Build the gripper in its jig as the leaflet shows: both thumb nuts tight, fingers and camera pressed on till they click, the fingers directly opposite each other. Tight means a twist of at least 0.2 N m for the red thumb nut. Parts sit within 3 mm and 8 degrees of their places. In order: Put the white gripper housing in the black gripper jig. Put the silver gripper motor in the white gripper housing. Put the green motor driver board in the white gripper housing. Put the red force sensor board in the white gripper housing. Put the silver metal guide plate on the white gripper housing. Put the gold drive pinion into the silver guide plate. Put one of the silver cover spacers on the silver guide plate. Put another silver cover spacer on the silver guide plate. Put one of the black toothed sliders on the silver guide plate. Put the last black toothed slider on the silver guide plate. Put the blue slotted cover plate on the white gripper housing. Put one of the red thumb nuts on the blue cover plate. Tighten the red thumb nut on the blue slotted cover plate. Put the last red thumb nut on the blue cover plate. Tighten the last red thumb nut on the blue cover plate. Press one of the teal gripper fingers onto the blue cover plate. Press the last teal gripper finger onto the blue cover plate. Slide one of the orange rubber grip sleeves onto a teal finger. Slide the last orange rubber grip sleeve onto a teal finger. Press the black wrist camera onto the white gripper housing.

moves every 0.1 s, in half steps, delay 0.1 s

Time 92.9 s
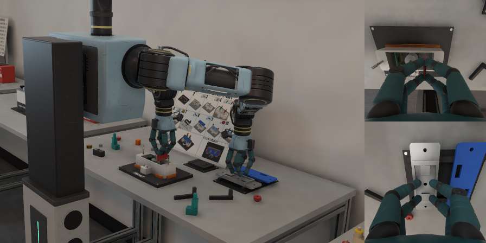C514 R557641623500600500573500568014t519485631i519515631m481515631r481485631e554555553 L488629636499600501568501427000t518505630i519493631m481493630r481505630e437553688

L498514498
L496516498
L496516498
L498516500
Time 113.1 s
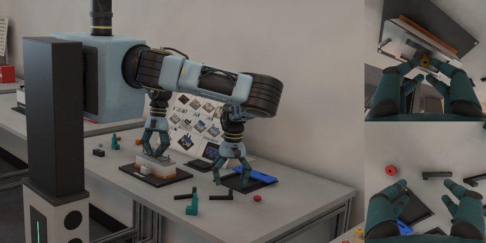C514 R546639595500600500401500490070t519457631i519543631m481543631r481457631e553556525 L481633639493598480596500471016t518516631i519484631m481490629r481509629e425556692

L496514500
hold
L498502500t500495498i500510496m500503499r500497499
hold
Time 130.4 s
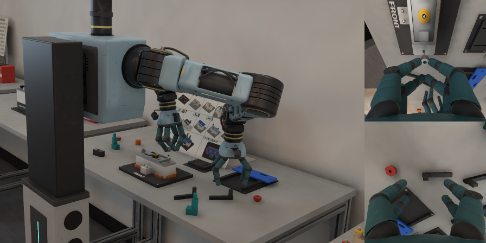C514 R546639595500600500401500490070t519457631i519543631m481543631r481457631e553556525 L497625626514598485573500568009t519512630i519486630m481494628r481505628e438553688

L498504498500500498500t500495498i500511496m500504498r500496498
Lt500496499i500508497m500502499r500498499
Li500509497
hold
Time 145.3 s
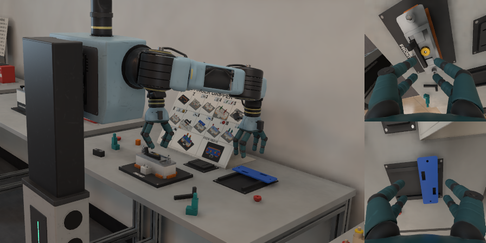C514 R570628640499600500576500566077t518453631i519547631m481547631r481453631e549556567 L486625636506598484594501535032t519524631i519476631m481476631r481524631e427553692

L544510443
L543512441
L541512441
R498502500 L541512439e563506465
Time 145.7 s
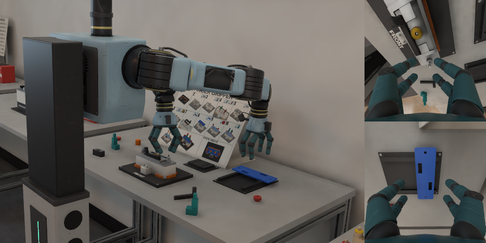C514 R573629638500600500573500569077t518453631i519547631m481547631r481453631e549556567 L493626628506598484594501535032t519524631i519476631m481476631r481524631e438555688

L541510439
L539510439
L537510439
L537512439
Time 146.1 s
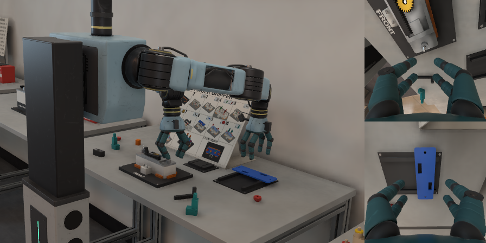C514 R573629639500600500573500569077t518453631i519547631m481547631r481453631e549556567 L500628619506598484594501535032t519524631i519476631m481476631r481524631e447556681

L535512436
L535512436
L535510436
L535510438
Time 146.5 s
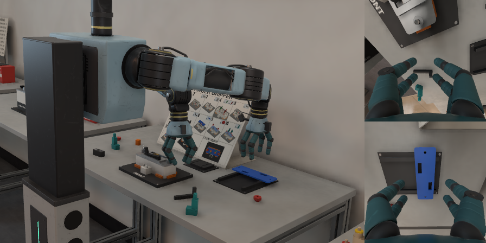C514 R573629639500600500573500569077t518453631i519547631m481547631r481453631e549556567 L506630609505598484594501535032t519524631i519476631m481476631r481524631e455559674

L535510438
L535512438
L535512438
L533512440
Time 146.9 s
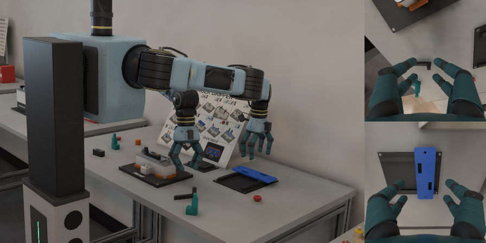C514 R573629638500600500573500569077t518453631i519547631m481547631r481453631e549556567 L512631600505598484594501535032t519524631i519476631m481476631r481524631e462561665

L530514446
L526516452
L519520463
L512524475
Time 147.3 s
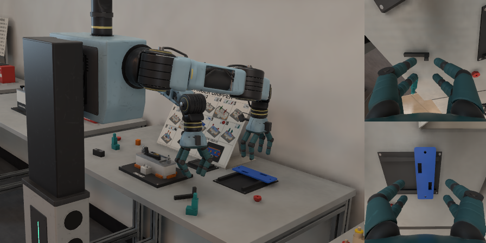C514 R573629638500600500573500568077t518453631i519547631m481547631r481453631e549556567 L517633592505598484594501535032t519524631i519476631m481476631r481524631e466562659

L507526482
L505526488
L501520492
hold
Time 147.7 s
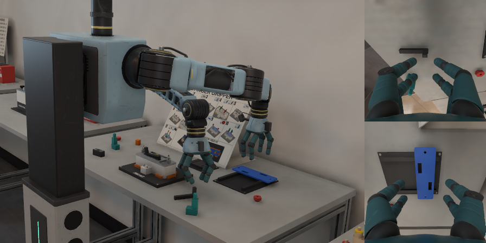C514 R573629638500600500573500568077t518453631i519547631m481547631r481453631e549556567 L519637588506598483594500535032t519524631i519476631m481476631r481524631e467565654

hold
L498502500
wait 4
R496500500
R494498502 L496502502
hold
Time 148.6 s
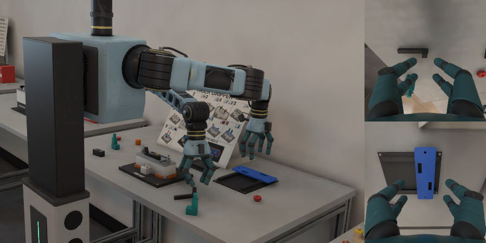C514 R573629638500600500573500568077t518453631i519547631m481547631r481453631e549556567 L519638588506598483594500535032t519524631i519476631m481476631r481524631e467565653

hold
L496500502
hold
hold
hold
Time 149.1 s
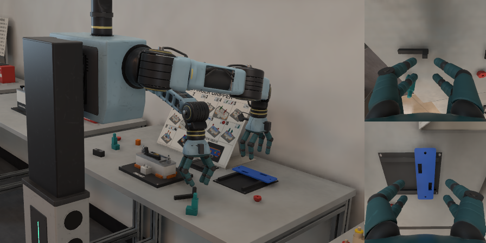C514 R573628639500600500573500569077t518453631i519547631m481547631r481453631e549556567 L519638588506598483594500535032t519524631i519476631m481476631r481524631e467565654

L496522498
L496540498500498500500
L496550498
L496546498
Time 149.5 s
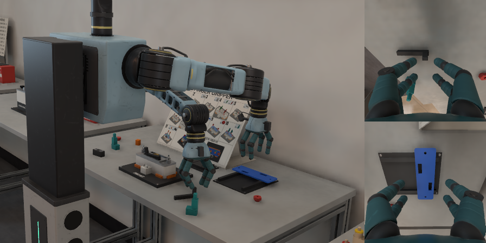C514 R573628639500600500573500569077t518453631i519547631m481547631r481453631e549556567 L519642588506598483593500535032t519524631i519476631m481476631r481524631e467567653

hold
L496516500
hold
L498504500
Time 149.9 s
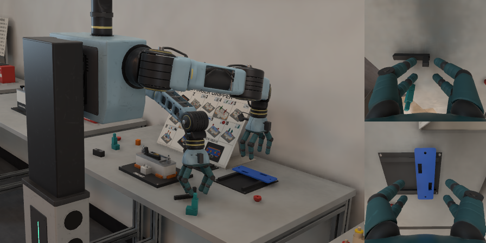C514 R573628639500600500573500568077t518453631i519547631m481547631r481453631e549556567 L518646588506598483593500536032t519524631i519476631m481476631r481524631e467569652

L498502500
hold
Lt500495500i500506500m500506500r500494500
L498502500502498500500t500489500i500512500m500512500r500488500
Lt500489500i500512500m500512500
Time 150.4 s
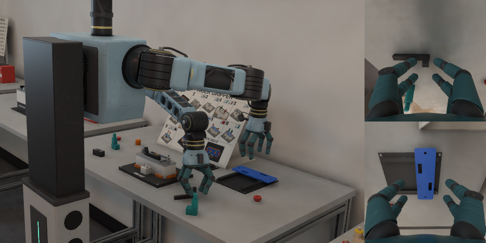C514 R573628639500600500573500569077t518453631i519547631m481547631r481453631e549556567 L519646588506598484593500536023t519520631i519480631m481481631r481519631e467569651

Lt500497500i500505499m500505499r500496499
L498502500500498498500t500488495i500520491m500519491r500481492
Lt500497499i500506498m500506498r500495498
Lt500488495i500518492m500517492r500483492
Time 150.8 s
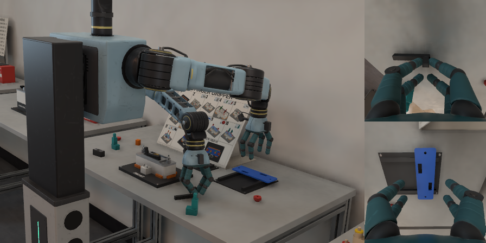C514 R573628639500600501573500569077t518453631i519547631m481547631r481453631e549556567 L519646588507599484593500537007t519513630i519489630m481494628r481507628e467569651

Lt500479490i500530482m500525485r500475485
L498498502t500475486i500536475m500530478r500470478
L498484500t500477487i500534477m500528480r500472480
L496466502500502500500t500478488i500533478m500526482r500474482
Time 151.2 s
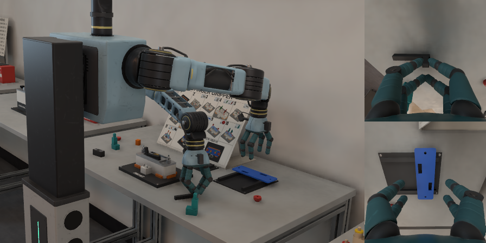C514 R573628639500600500573500569077t518453631i519547631m481547631r481453631e549556567 L519646588507598484593499537005t519511629i519490630m481496628r481505628e467569652

L491442511498508500500t500479489i500532479m500525483r500475483
L482422525494518502500t500480490i500531480m500524484r500475484
L467420560486538503500r500476485
L449426590479558506500t500481490i500530481m500523485
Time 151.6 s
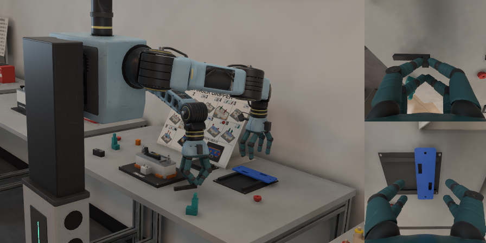C514 R573628639500600501573500569077t518453631i519547631m481547631r481453631e549556567 L517635591505598481595500530005t519511630i519490630m481496628r481505628e465564658

L437438618475576510500
L430444629473584514500r500477485
L428448631473588518500t500481491i500530482
L428450631472590520500
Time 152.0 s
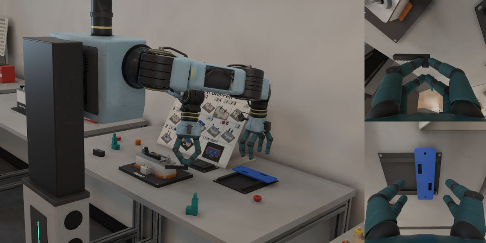C514 R572628639500600500573500569077t518453631i519547631m481547631r481453631e549556567 L507626609490595470599507489005t519511630i519490630m481495628r481505628e454561674

L428450629474592522500
L428454629478590524500i500529482m500522486r500477486
L433472619482584525500
L442498604486574525500
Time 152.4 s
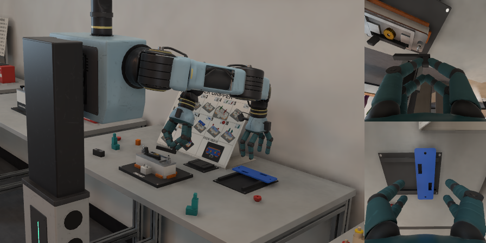C514 R572628639500600500573500568077t518453631i519547631m481547631r481453631e549556567 L496619627468589468585512449005t519511630i519490630m481495628r481505628e448559680

L459528569491552519500t500482492i500528483m500521487r500478487
L475546538495530512500
L489542515
Lt500483491m500520487r500479487
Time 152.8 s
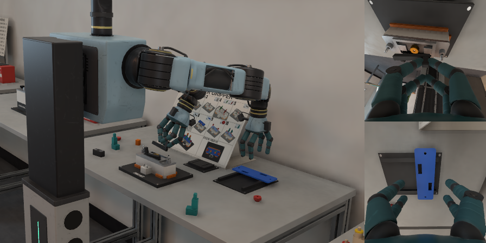C514 R572628639500600500573500569077t518453631i519547631m481547631r481453631e549556567 L490623638452584474566515427006t519511630i519490630m481495628r481505628e447561681

Lt500484492i500526485m500520488r500480488
Lm500519488r500481488
Lm500519489
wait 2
L498504500
L498508500500502500500
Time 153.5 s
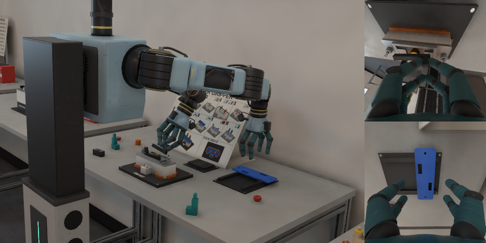C514 R572628639500600500573500568077t518453631i519547631m481547631r481453631e549556567 L490625638452584475566516426006t519511630i519490630m481495628r481505628e447561680

L498512500
L498512500
L498514500
L498514500
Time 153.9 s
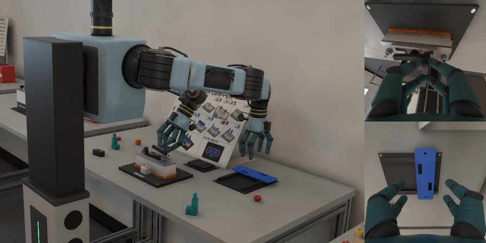C514 R572628639500600500573500569077t518453631i519547631m481547631r481453631e549556567 L490626638451584475565516426006t519511630i519490630m481495628r481505628e448562680

L500512502
L502508504502500498500
L500506502507502492500
L494504498513504485500
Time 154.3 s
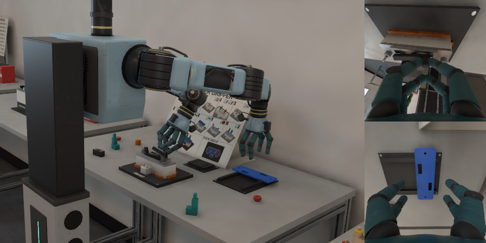C514 R572628639500600500573500569077t518453631i519547631m481547631r481453631e549556567 L490628639452584476565516426006t519511630i519490630m481495628r481505628e448562679

L490504493520504477500
L488504493522506474500
L487506491522506472500
L486508493520504471500
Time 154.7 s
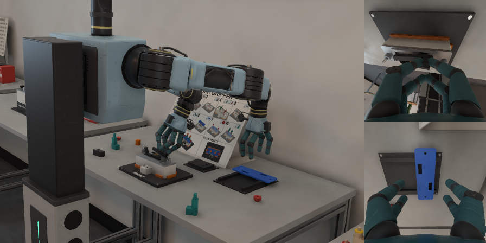C514 R572628639500600500573500568077t518453631i519547631m481547631r481453631e549556567 L489628638461591485565516426006t519511630i519490630m481495628r481505628e446560681

L487508491520504471500
L486510493518504473500t499485493i501526485r500482489
L488508495510502477500
L490508497499500482500
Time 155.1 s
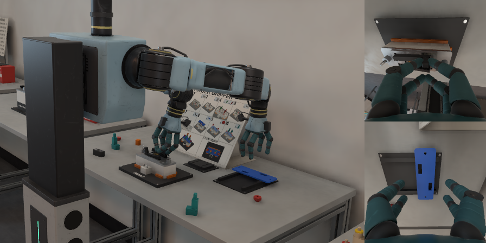C514 R572628639500600500573500569077t518453631i519547631m481547631r481453631e549556567 L488630637476597497566514426006t518511630i519490630m481495628r481505628e442558684

L490508501487496483500t500485493i501526485
L490508503481496483500i501526485
L490508503485496487500
L492508501491498491500
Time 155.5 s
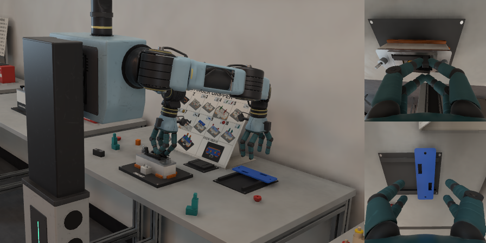C514 R572628639500600500573500569077t518453631i519547631m481547631r481453631e549556567 L487631637485598490568503427006t518512630i519490630m481495628r481505628e436559688

hold
hold
L498500498
hold
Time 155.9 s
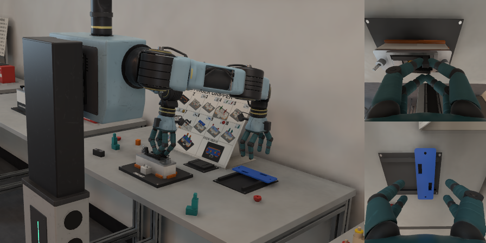C514 R572628639500600500573500568077t518453631i519547631m481547631r481453631e549556567 L487631637487599489568501427006t518512630i519490630m481495628r481505628e434559688

hold
hold
hold
hold
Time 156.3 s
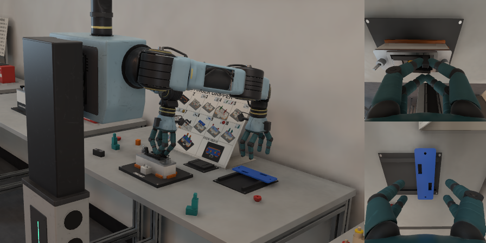C514 R572628639500600500573500569077t518453631i519547631m481547631r481453631e549556567 L487631637487598488568501427006t518512630i519490630m481495628r481505628e434559688

R498524498 Lt500492497i500514494m500510495r500490495
R498550498 L498500500t499500500i500501500m500501500r500501500
R496570498 L498498500t500502500i500498500m500498500r500502500
R496574498 L498494500t500504500i500496500m500496500r500504500
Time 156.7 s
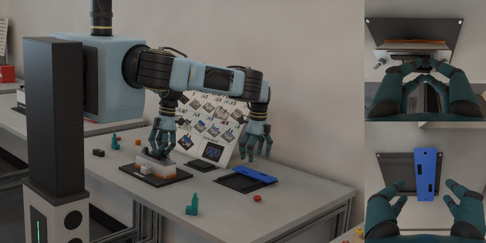C514 R572634639500600500573500568077t518453631i519547631m481547631r481453631e548558569 L486630637487598488568501427009t518513630i519488631m481494629r481508629e434559688

R496556498 L498480498t500510500i500489500m500487501r500512501
L498460502t500519500i500480500m500479502r500520502
L491434513t500514500i500484500m500481502r500519502
L480422533502500498500t500508500i500490500m500486501
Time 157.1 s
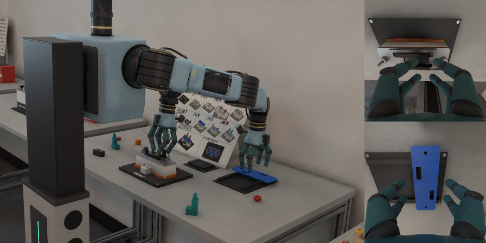C514 R572641639500600500573500568077t518453631i519547631m481547631r481453631e547562570 L486627638487598488568500427035t518526631i519476631m481480630r481520630e434558689

L459438571502502496500r500507501
L438466610504504496500
L423492641504506496500
L414506652504506496500
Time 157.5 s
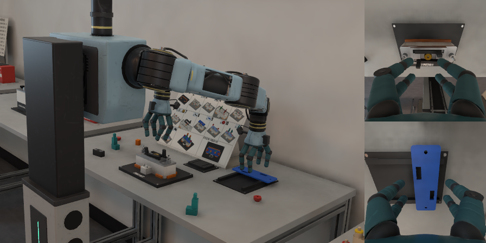C514 R572641639500600500573500568077t518453631i519547631m481547631r481453631e547562570 L479618651489599490567500426045t518531631i519470631m481471631r481530631e419552694

L412514658504506496500r500501500
R498502498 L412518656506506494500m500499501
L412524656
L412530656506504494500
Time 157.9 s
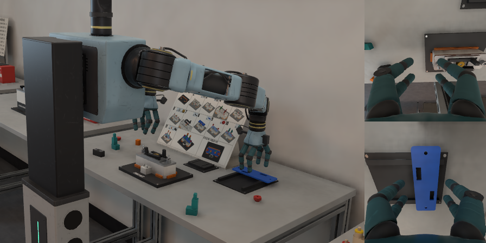C514 R572641639500600500573500568077t518453631i519547631m481547631r481453631e547562570 L466620676492599492565499424045t518531631i519470631m481470631r481530631e396550694

L412538656506506496500
L412544654506506494500
L414552654506506494500
L414558652506506494500e457496485
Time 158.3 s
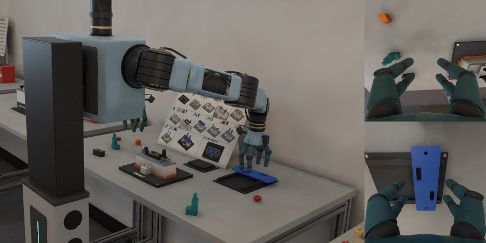C514 R572641639500600500573500569077t518453631i519547631m481547631r481453631e547562570 L452626699495600494563499422045t518531631i519470631m481469631r481530631e382550690

L417562650506506494500
L417564648508506495500
L417566646508504495500
L419564640508504495500
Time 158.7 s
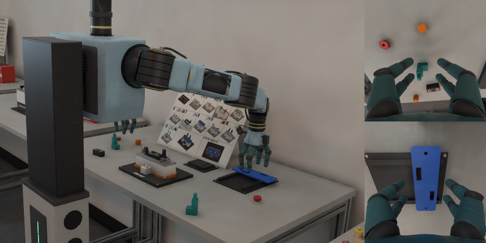C514 R572641639500600500573500569077t518453631i519547631m481547631r481453631e547562570 L440635722498600497560498420045t518531631i519470631m481469631r481530631e379550689

L429556621
L443544596506504496500
L463528559
hold
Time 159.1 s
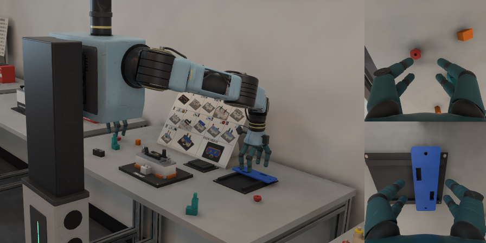C514 R572641639500600500573500569077t518453631i519547631m481547631r481453631e547562570 L431642738500600498559499419045t518531631i519470631m481469631r481530631e382553690

hold
hold
hold
hold
hold
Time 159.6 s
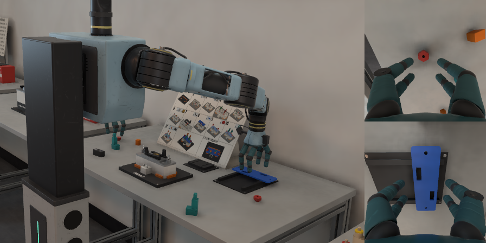C514 R572641639500600500573500569077t518453631i519547631m481547631r481453631e547562570 L429643740500600500559500419045t518531631i519470631m481469631r481530631e383553690

hold
R500500496
R502502494 L502500496
hold
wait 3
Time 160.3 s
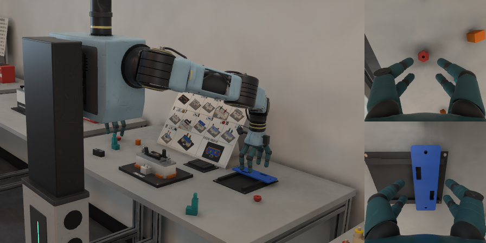C514 R572641639500600500573500569077t518453631i519547631m481547631r481453631e547562570 L429644740500600500559500419045t518531631i519470631m481469631r481530631e383553690

R500518498498502500500
R500534498
R500542498
R500538500
R500526498
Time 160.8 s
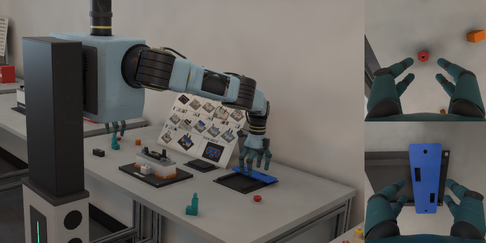C514 R573645639500600499573500568077t518453631i519547631m481547631r481453631e545564572 L429644740500600500559500419045t518531631i519470631m481469631r481530631e383553690

hold
hold
hold
hold
